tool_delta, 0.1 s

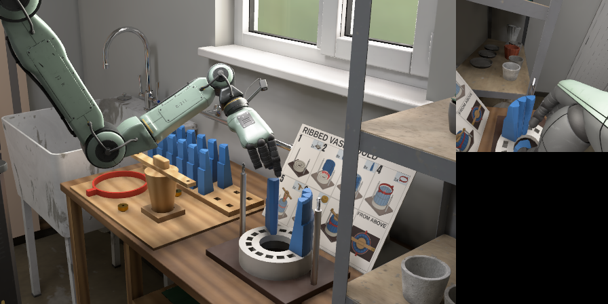R 117 567 1397, 37 93 5, 25 -5 -97, 22, tips 20 28 148, 20 84 150, 8 52 88, -13 49 78. Camera 814, 0 35 94, 100 0 0

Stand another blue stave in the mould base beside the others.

R502501496511495475501t500500500i500500500m499501501r500499501
